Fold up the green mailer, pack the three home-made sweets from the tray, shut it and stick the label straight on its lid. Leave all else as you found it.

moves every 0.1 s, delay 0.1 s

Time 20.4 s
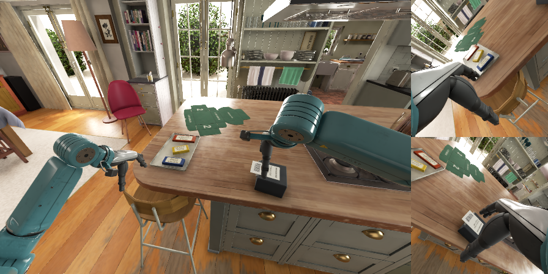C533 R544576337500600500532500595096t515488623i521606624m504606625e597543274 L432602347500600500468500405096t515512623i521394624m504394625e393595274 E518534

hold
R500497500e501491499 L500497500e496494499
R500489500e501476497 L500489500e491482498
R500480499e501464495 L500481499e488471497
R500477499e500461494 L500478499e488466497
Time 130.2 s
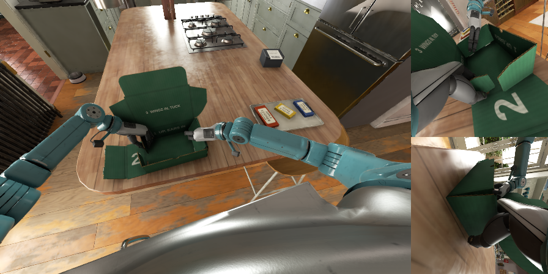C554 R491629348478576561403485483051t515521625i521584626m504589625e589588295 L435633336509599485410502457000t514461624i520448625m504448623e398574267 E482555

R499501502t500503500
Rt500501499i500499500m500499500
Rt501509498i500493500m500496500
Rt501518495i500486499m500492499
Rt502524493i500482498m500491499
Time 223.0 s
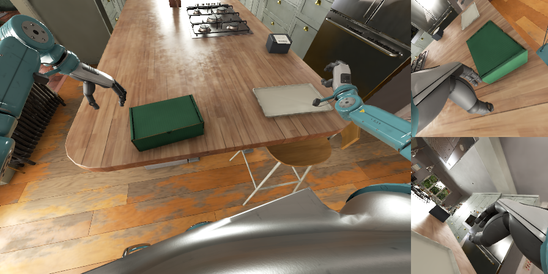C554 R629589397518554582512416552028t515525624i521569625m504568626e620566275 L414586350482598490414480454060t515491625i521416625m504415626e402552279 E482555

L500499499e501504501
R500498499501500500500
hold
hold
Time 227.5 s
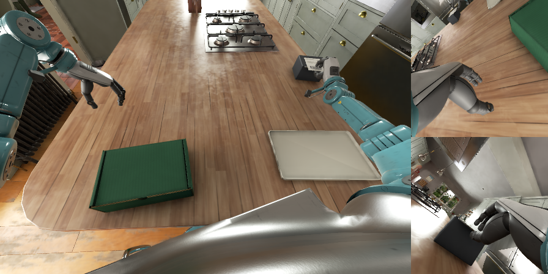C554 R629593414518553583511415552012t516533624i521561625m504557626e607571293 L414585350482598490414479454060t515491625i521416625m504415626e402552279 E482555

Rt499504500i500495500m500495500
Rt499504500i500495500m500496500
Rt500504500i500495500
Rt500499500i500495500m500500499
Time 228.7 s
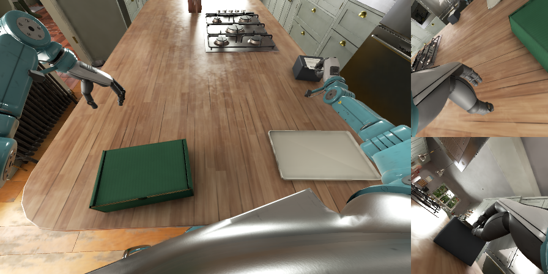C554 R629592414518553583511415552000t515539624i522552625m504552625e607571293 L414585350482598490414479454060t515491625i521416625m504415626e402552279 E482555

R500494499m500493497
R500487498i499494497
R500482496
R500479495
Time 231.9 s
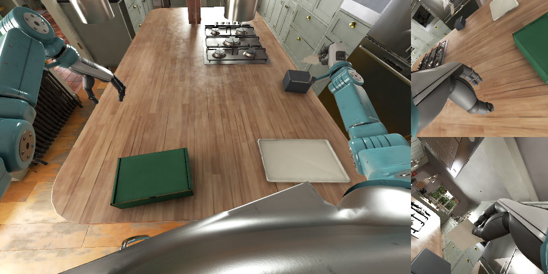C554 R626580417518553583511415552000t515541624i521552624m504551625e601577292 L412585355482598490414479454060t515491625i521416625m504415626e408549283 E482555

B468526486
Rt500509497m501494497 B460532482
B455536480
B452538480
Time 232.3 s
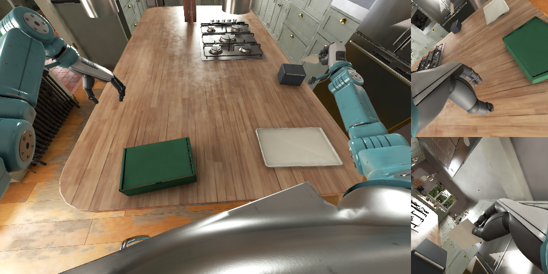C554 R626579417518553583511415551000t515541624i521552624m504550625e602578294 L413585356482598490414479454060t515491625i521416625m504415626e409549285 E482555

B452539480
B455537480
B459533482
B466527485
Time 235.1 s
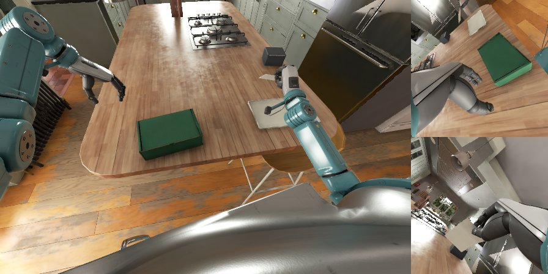C554 R567586387501546589502411546000t515540624i521552624m504550625e589601265 L413585356482598490414479454060t515491625i521416625m504415626e409549285 E482555

R450506474502495500500e473515482
R450507474502495500500e470514481
R449506474502495500500
R449506474502495500500
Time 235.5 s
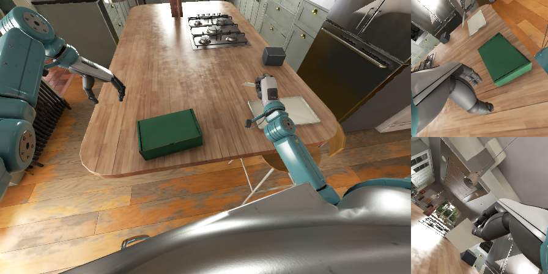C554 R545588376495544590499410544000t515540624i521552624m504550625e576607257 L413585356482598490414479454060t515491625i521416625m504415626e409549285 E482555

R449506474502495500500e476507484
R449506474502494501500e491502492
R450506474502494501500e501500499
R450506474502495500500e501499504
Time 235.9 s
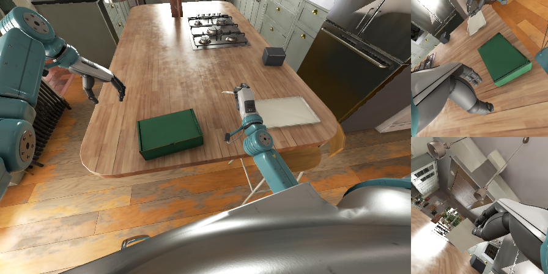C554 R523590365488541590496409541000t515540624i521552624m504550625e570609253 L413585356482598490414479454060t515491625i521416625m504415626e409549285 E482555

R450507474502495500500e494501504
R449506475502495500500e491502506
R449506475502495500500e490502512 L501502499
R449506476502495500500e491500520 L506509493e492516492
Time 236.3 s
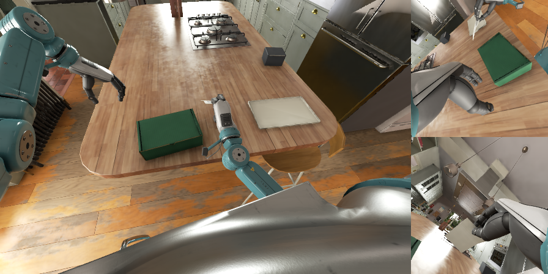C554 R502593354483538591494408538000t515540624i521552624m504550625e566609256 L413585356482598490414479454060t515491625i521416625m504415626e409549285 E482555

R448507478501494500500e489500526 L512519485e488530485
R447508480501494500500e481500524 L515525481
R447508481502495500500e471501514 L515525481
R447508481502495500500e465500506 L515524482
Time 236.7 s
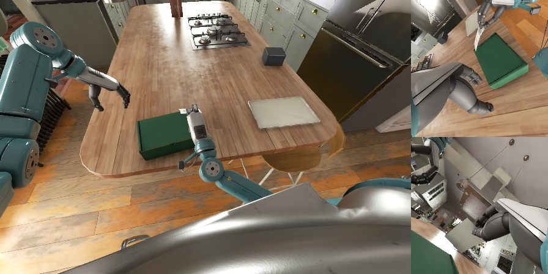C554 R480596345476536590491407535000t515540624i521552624m504550625e558609264 L418593350482598490414479454060t515491625i521416625m504415626e405563278 E482555

R450507483501495500500 L514523483
R467504489 L509515489
R488502496500498500500 L503506495
hold
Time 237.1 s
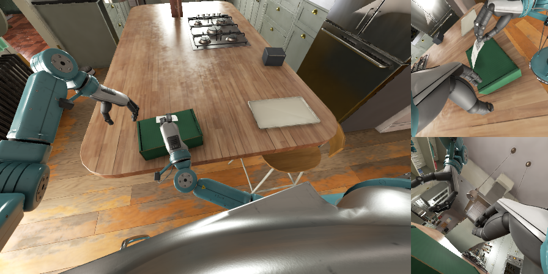C554 R463598340472534590490406533000t515540624i521552624m504550625e549609265 L422601344482598491414479454060t515491625i521416625m504415626e404570274 E482555

hold
R500500500
hold
hold
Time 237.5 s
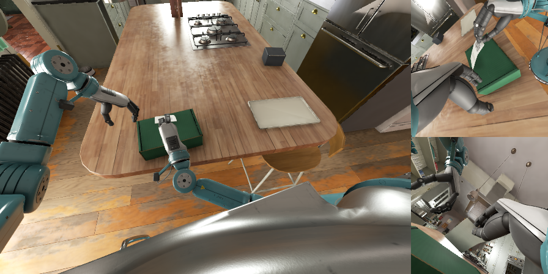C554 R463598340471534589489406533000t515540624i521552624m504550625e549609265 L422601344482598490414479454060t515491625i521416625m504415626e404570274 E482555

hold
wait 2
R501507498502499495500 L510501504
R501514495503497490500 L521502508
R502518494 L528502509e511497508
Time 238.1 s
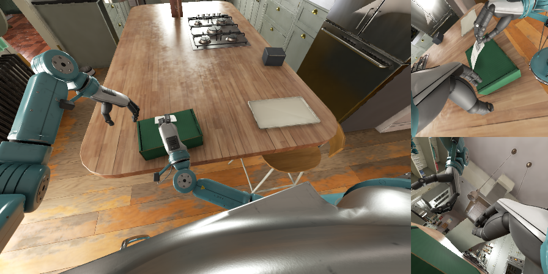C554 R463599340471534590487406532000t515540624i521552624m504550625e550609265 L423601345482598490414480454060t515491625i521416625m504415626e405570275 E482555

R502519495501499497500 L528503509e508495508
R501518495 L526505508
R501516495 L525506508501501500500
R501513496 L525508508
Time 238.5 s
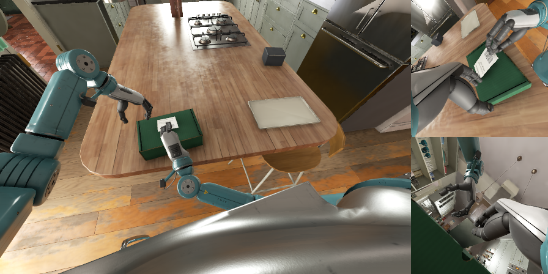C554 R463607337472534590480407529000t515540624i521552624m504550625e552609265 L435602348482598490414479454060t515491625i521416625m504415626e410569278 E482555

R502511498 L523510508
R501506499 L515507505
hold
hold
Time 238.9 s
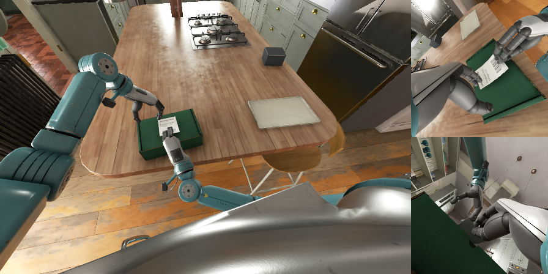C554 R464611336472534590480407529000t515540624i521552624m504550625e553609265 L444605351481598491413479455060t515491625i521416625m504415626e415569280 E482555

hold
hold
L511507503499499500500
L521513506
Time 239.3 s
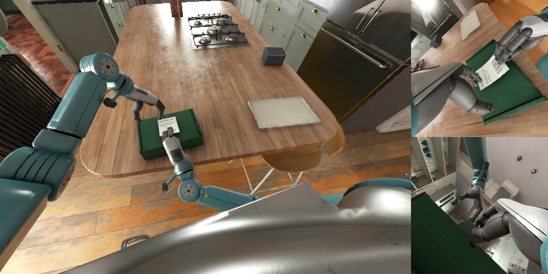C554 R464611336472534590480407529000t515540624i521552624m504550625e553609265 L444605351482598491413479455060t515491625i521416625m504415626e417569281 E482555

L518516505
R500500500 L507515502
L500516500
L499514499
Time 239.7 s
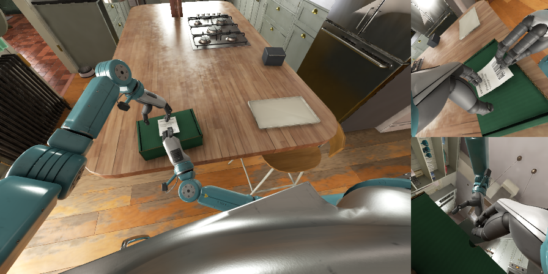C554 R464611336472534590480407529000t515540624i521552624m504550625e552609265 L450612353481598490414479454060t515491625i521416625m504415626e420570281 E482555

L500509499
hold
L498508499
Li500497501
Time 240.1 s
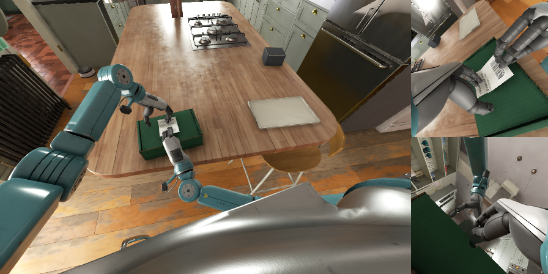C554 R464611336472534590480407529000t515540624i521552624m504550625e552609266 L450613353483598491413481454058t515491625i521418625m504418625e420571281 E482555

Lm500496501
Rt500504499i500497499m501496498 Li500496500
Rt499500500i500499500m500499500 Li500495500m500496501
Rt500499500i500501500m500501500 Lm500495501
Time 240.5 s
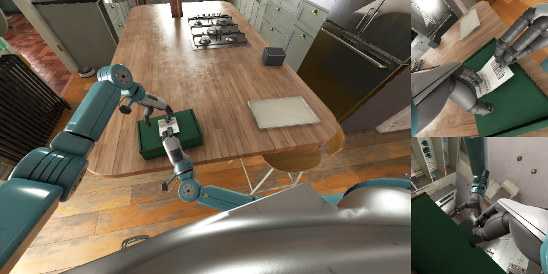C554 R464611336472534590480407529000t515540624i521552624m504550625e552609266 L450613353483598491413481454058t515491625i521418625m504417625e420571281 E482555

Rt500498500i500502500m500502500 Li500494500
Rt500498500i500503500m500503500 Lm500495501
Rt500497500i500503500m500503500 Li500494500m500495501
Rt500493500i500506500m500509500 Li500494500m500495501
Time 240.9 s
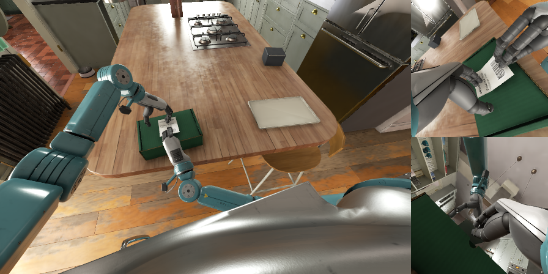C554 R464611336472534590480407529001t515537624i521555625m504553625e552609266 L450613353483598492413481454059t515491625i521417625m504417625e420571281 E482555

Rt500492500 Li500493500m500495501
Rt500493500i500504501 Lm500494501
Rt499495500i500502501
Rm500501500 Li500493500
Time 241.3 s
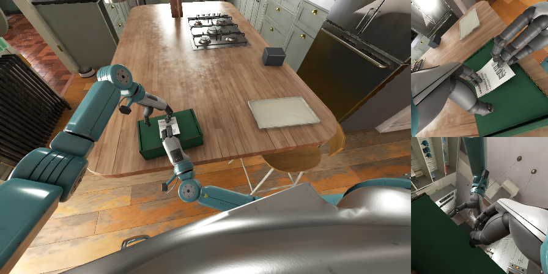C554 R464611336472534590480407529016t516529624i521560625m504561625e553609266 L450613353483598492413481454059t515491625i521417625m504416625e420571281 E482555

R501500499i500501500
R501500498t499500500 Li500493500
R501500497t499501500
R502500497t499502500 Li500492500
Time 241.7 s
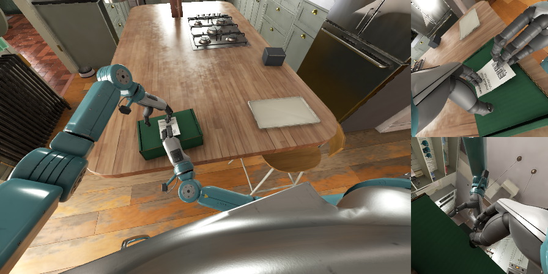C554 R464611336472534590480407529019t516527624i521561625m504561625e553609265 L450613353483598491413481454060t515491625i521417625m504416625e420571281 E482555

R502500496t499503500
Rt499504500 Lm500494502
R501500497t498504499
Li499492500
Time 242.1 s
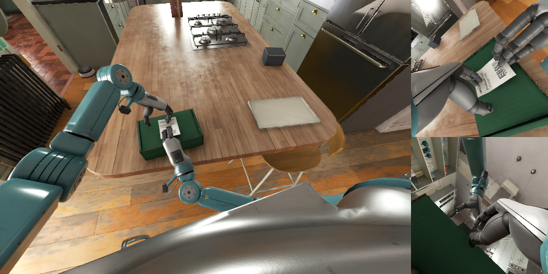C554 R464611335472534590480406529017t515529625i521561625m504561625e553609265 L450613353483598491413481454060t515491625i521416625m504416625e420571281 E482555

Rt499503499
Rt499503499
Rt500502500
hold
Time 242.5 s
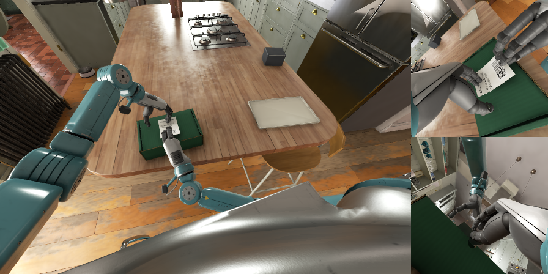C554 R464611334472534590480406529014t514532624i521561625m504561625e553610265 L450613353483598492413481454061t515491625i521415626m504416625e420571281 E482555

Lm499494501
Rt501500500 Li500494500
R500501502
R500501503
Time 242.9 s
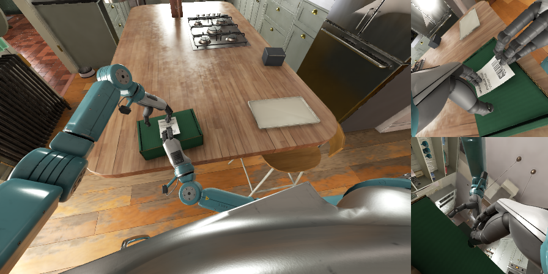C554 R464611334472534590480407529014t515532624i521561625m504561625e553610265 L450613353483598492413481454061t515491625i521415626m504416625e420571281 E482555

hold
hold
Li500495499
hold
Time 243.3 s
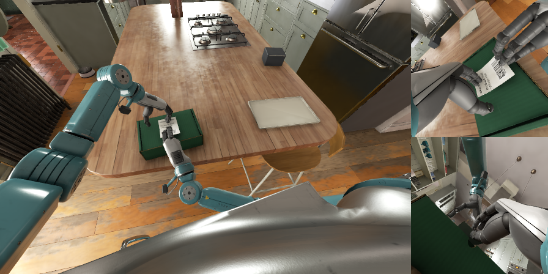C554 R464611335472534590480407529014t515532624i521561625m504561625e553609265 L450613353483598492413481454061t515491625i521415626m504416625e420571281 E482555

R500501501
R500501500
R500501499
R501500499 Li501497501
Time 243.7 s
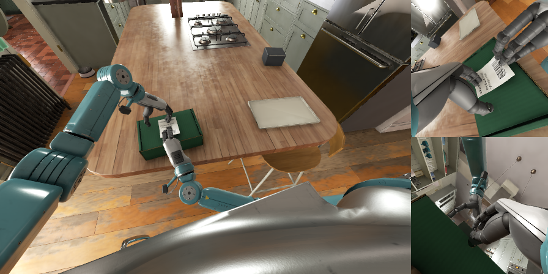C554 R464611334472534590480407529014t515532624i521561625m504561625e553610265 L450613353483598492413481454061t515491625i521414625m504416625e420571281 E482555

R501500499
R501501499 Li501498501
R501501498
R501500498 Lm500494501
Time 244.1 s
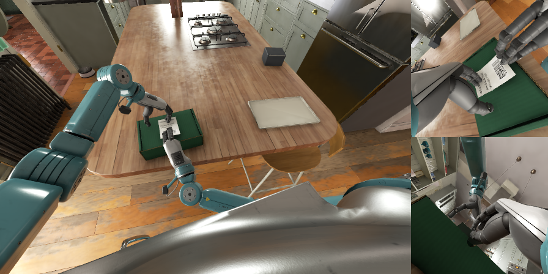C554 R465611333472534590480407529014t515532624i521561625m504561625e554610264 L450613353483598492413481454061t515491625i521414626m504415625e420571281 E482555

R501500497 Li500498500
R501500497
R501500497
Li500499500
